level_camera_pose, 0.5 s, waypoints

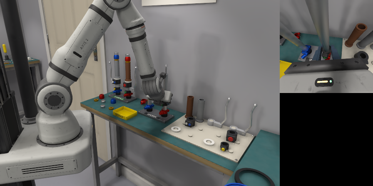R 125 411 972, 35 62 70, 89 0 -45, 30. Camera 499, 0 35 94, 100 0 0
R531603493535562570589500455030

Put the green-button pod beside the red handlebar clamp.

R531609493534562571590501456020
